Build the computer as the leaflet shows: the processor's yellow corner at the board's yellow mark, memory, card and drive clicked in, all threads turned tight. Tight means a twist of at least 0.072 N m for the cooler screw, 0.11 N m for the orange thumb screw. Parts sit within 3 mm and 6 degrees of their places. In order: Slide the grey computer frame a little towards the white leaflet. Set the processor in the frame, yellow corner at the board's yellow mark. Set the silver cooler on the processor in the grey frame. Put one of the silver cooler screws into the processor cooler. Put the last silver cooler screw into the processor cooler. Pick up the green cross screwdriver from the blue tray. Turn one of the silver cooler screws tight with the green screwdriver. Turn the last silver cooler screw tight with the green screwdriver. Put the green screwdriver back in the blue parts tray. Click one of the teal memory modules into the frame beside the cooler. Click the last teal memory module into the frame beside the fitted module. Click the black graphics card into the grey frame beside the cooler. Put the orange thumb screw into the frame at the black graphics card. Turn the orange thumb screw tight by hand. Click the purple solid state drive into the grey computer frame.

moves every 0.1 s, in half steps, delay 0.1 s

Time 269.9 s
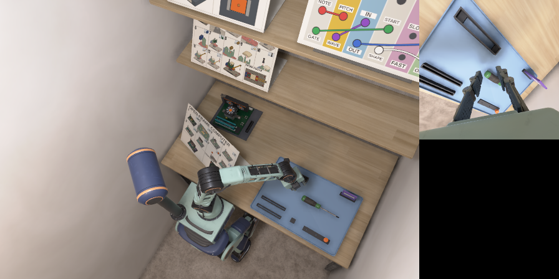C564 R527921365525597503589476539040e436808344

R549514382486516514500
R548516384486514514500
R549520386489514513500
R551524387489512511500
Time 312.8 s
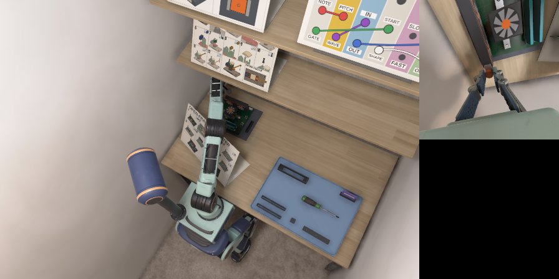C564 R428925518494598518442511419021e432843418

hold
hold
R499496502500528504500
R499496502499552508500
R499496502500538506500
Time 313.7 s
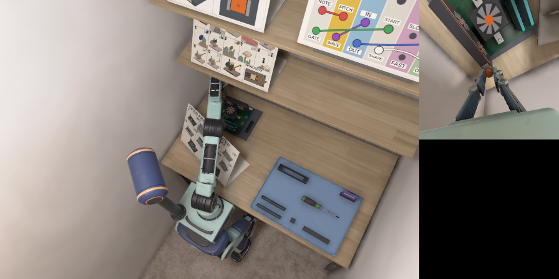C564 R428925518494598518423507437020e430842418

R500496500500538506500
R500498500
R500498500500504500500
hold
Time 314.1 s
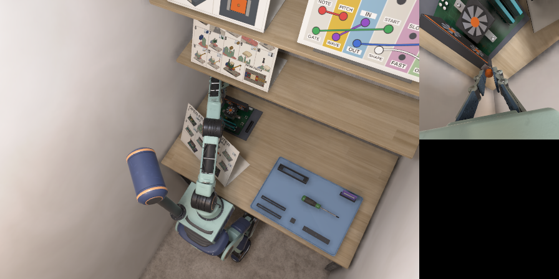C564 R428925518494598518410502457020e430841418

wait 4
R501496498
hold
hold
R501496498498528506500
R500496500496550509500
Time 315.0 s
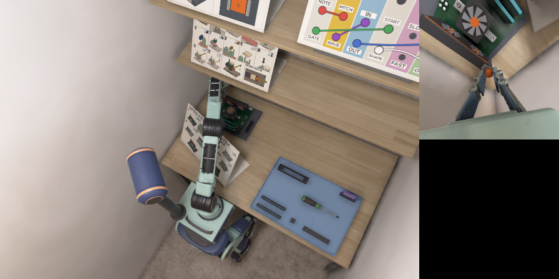C564 R428925518494598518409502458020e429841418

R500496500498538506500
R500496500499514502500
hold
hold
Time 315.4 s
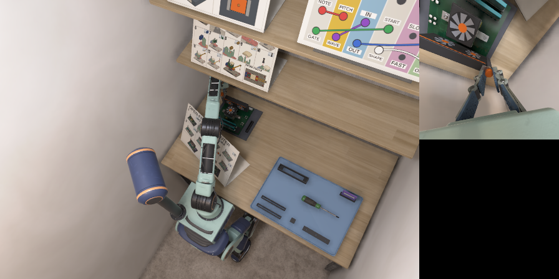C564 R428925518494598518402497481020e428841418

hold
R501498498500500500512
hold
hold
R500502500
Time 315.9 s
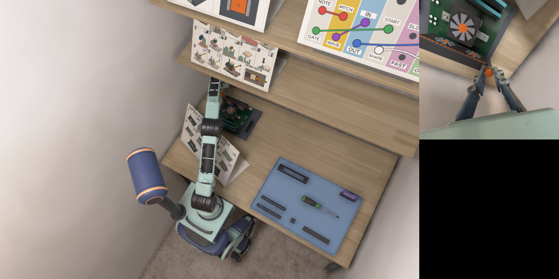C564 R428924518494598518402497481029e428841418

hold
hold
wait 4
R500502500
hold
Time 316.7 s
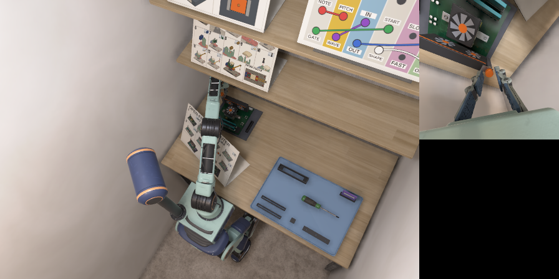C564 R428924518494598518402497481033e428841418

R500502500
hold
hold
R500500500503460493500
R500500500504420484500
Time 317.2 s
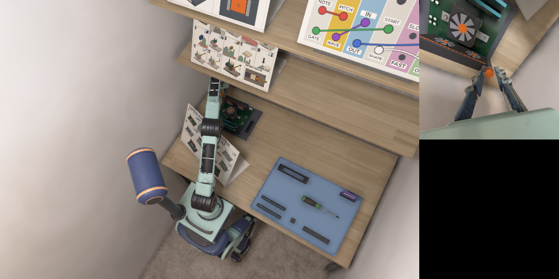C564 R428925518494598518403498477033e428841418

R500500500504408482500e522510500
R500500500506406485500
R503500499506404485500
R500500500506414485477
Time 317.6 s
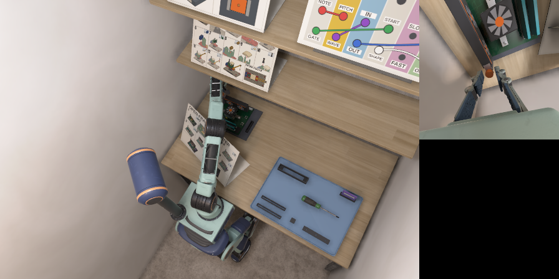C564 R429925518494598518441511420032e432843418

R497500501504444489500
hold
R500500500500498500500
hold
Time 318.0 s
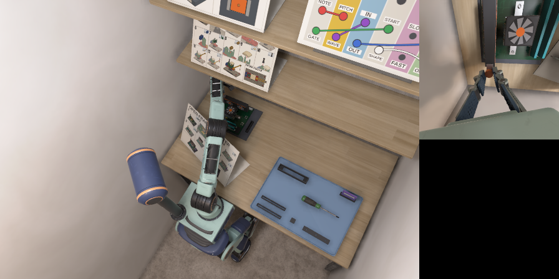C564 R428925518494598518472515405021e434843418

hold
R500500500499506502500
R500500500497538507500
R500500500495574513500
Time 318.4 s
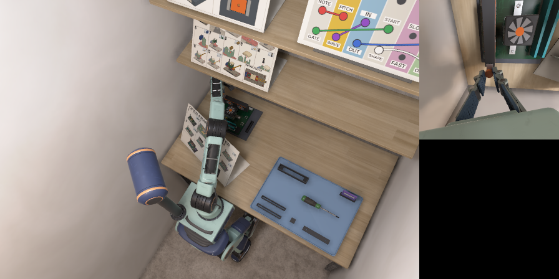C564 R428925518493598517467514407021e434844418

R500498500496588516500
R500498500497586514500
R499498502497554507500
hold
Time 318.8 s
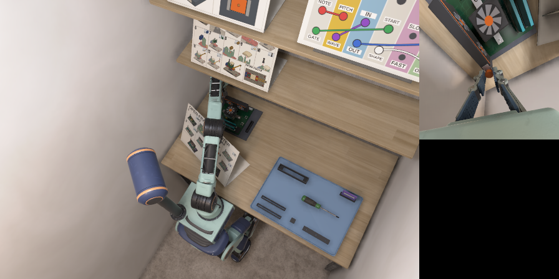C564 R428925518494598517419505441021e430842418

R499498502502504501500
hold
hold
R499498502499528504500e502500501
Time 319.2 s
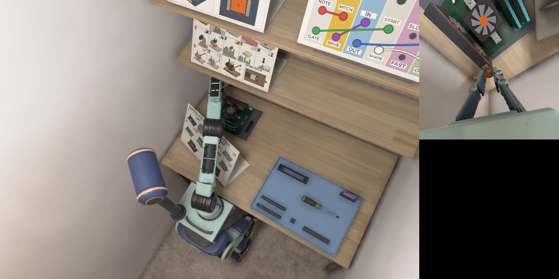C564 R428925518494598517417504445020e430842418

R499498502496550509500
R502498501499538508500
hold
R501498498
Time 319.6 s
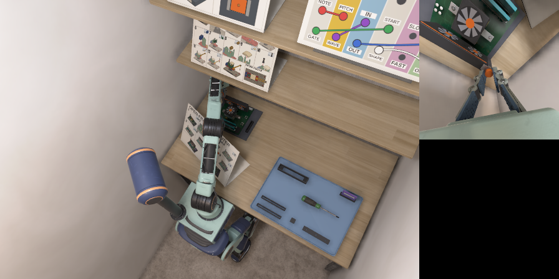C564 R428925518493598518406500466020e430842419

hold
hold
hold
R501500498500500500512
R500500500
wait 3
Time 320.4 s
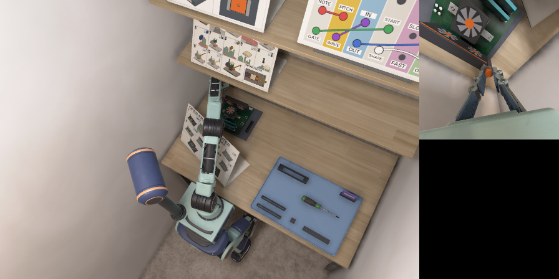C564 R428925518493598518406500466021e430842418

hold
hold
hold
R502484494
R508466486500498500500
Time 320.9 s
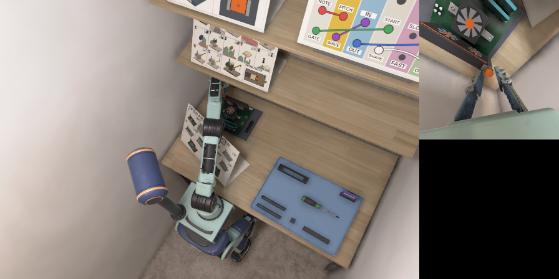C564 R428925518493598518406500466033e430842418

R528464466501494498500
R552472443501490496500
R571476420505484491500
R581478409509478488500
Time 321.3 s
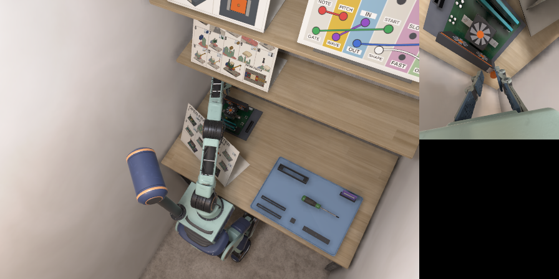C564 R434918511494598519407502462033e432834411

R585482404508474484500
R588486403507472481500e512444406
R586486402506470479500e506452410
R588486403503468475506e496460415
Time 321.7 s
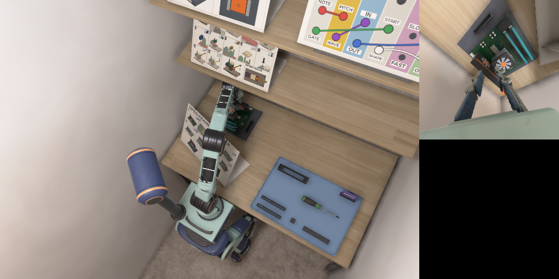C564 R453914490502597526417516446033e436819390

R588488403499466474500
R588488403497464473513
R590490404493464474500
R590490404490462475514
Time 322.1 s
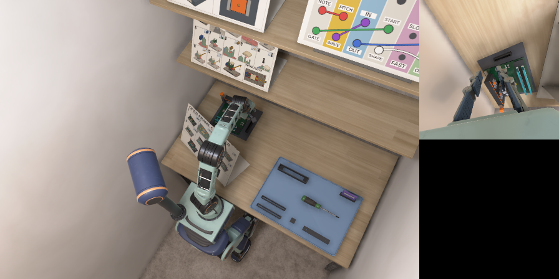C564 R473911469513595530439531428044e433811372

R590492404485460477500
R588492403482458478517
R588492403482458480500
R591494400482458480516
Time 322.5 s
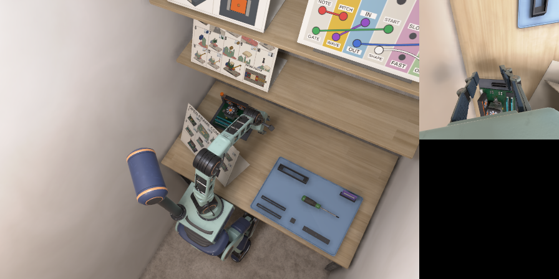C564 R492909448521594527469533411064e431808362

R590494404481458482500
R590494404479456483512e520502475
R590496404479458483500
R591496402479458483506
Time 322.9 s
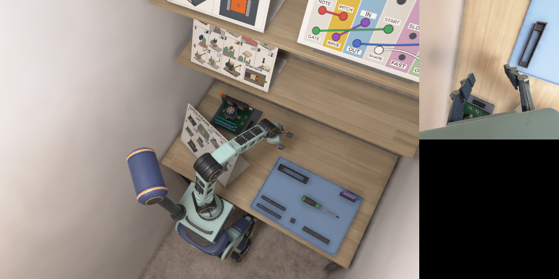C564 R512908426526594522504522402086e433808357

R589496405481458488500
R590498404482460491500
R592502404484460492500
R589502405487460495500e560522461
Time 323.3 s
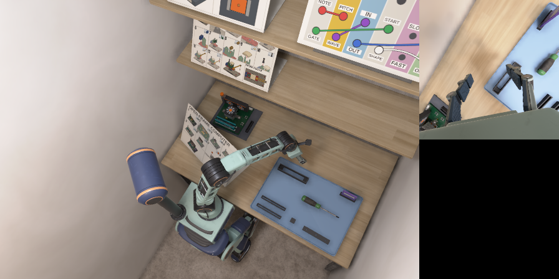C564 R532907405529594517536506407092e440809352

R592502404492460499500
R592504404496462500500
R592508409498464499500
R592510411501468498500
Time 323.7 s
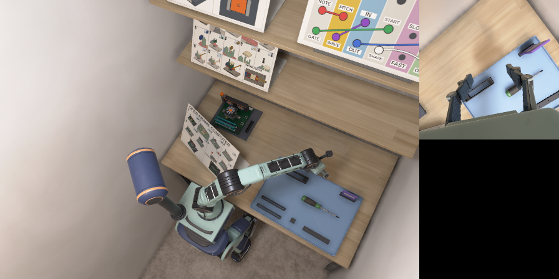C564 R553908383524595519562500422092e455816342

R595514408503470499500
R593520411504472500500
R588530424503476497500
R578538442502482494500
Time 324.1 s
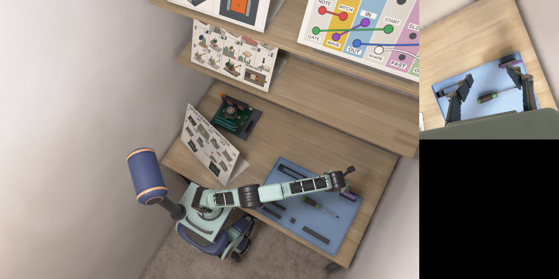C564 R573911364518595527579502439092e473832332

R552540470500490496500
R529536492
R512520502500500496500
R504506501
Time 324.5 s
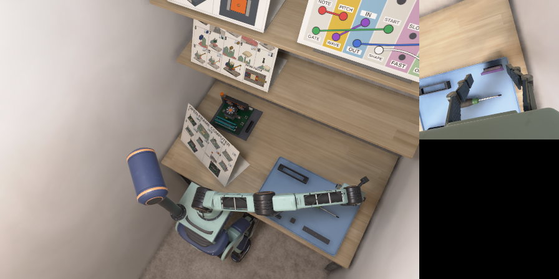C564 R585919355517594529584501446092e485847329

hold
R501498503500500500500
hold
hold
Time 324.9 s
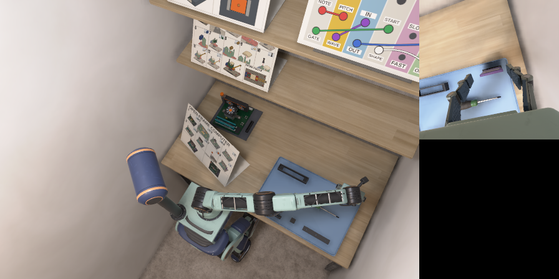C564 R585920356518594529584500446092e484847329

hold
R500500500
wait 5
R497504492506500496500
R495510485511502493497
R497518486512502492500
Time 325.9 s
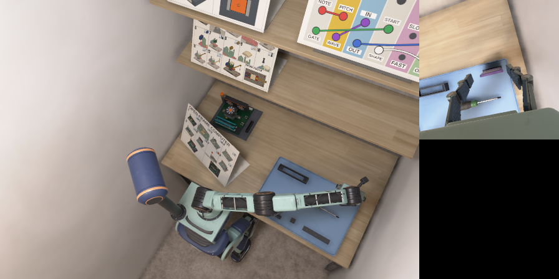C564 R585920355519593531584500446092e484846328

R501528496509500493495
R506532507e503514482
R507530509
R505520508
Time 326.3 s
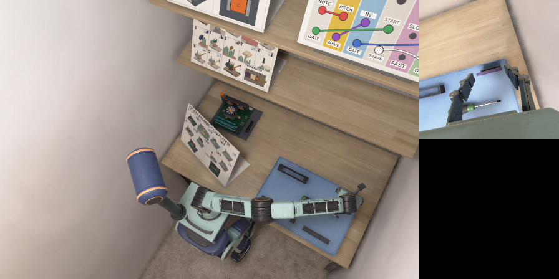C564 R585925354524590536584500446084e482846322

hold
R500500500
R500500500500500500476
hold
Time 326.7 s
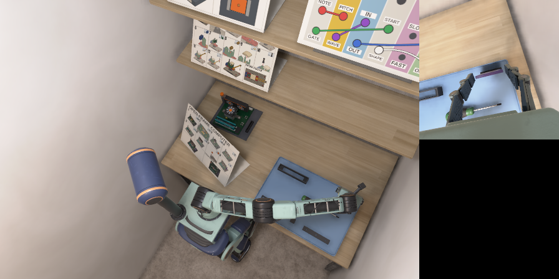C564 R586928355524590536584500446084e483848322

R500500500
hold
hold
hold
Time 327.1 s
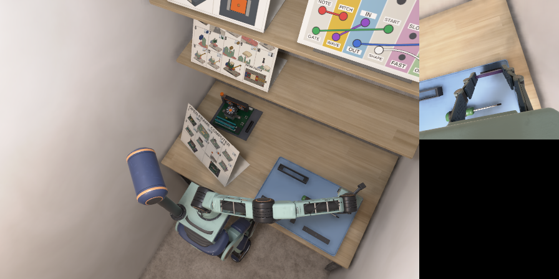C564 R586928355524590537584500446069e483848322

hold
hold
R500482500
R497464503
R480448518497506501500
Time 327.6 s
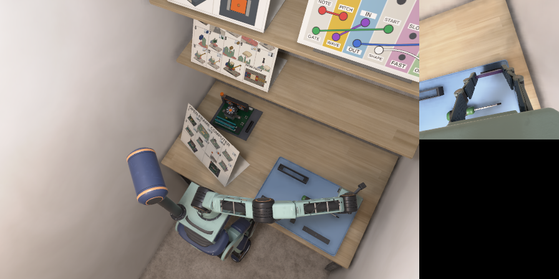C564 R586926355524590537584500446068e483847322

R462444537495512502500
R439448558491518501500
R421460573487522499500
R415472579487526499500
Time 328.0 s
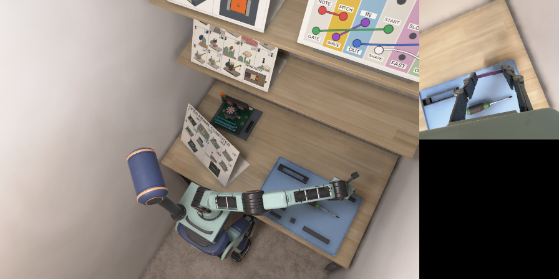C564 R576915365527592529578497437068e474834327

R412478585489530502500
R412484585493532502500
R412488585497534501500
R411492584505534504500
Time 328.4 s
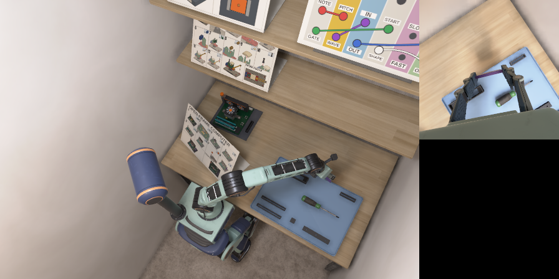C564 R557910383533593516561492421068e457817343

R412494586510534508500
R412496586515536510500
R411498588517536511500
R412500585517536513500
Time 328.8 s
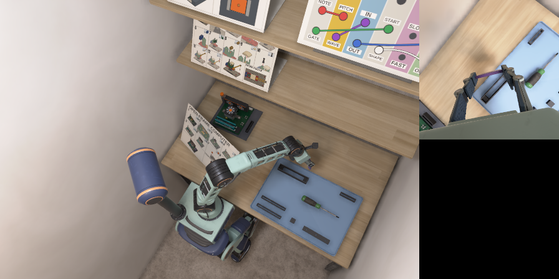C564 R537909402533593515538502407068e443810352

R412500586518536515500
R411502588518536513500
R412504585517536513500
R412504586512536513500
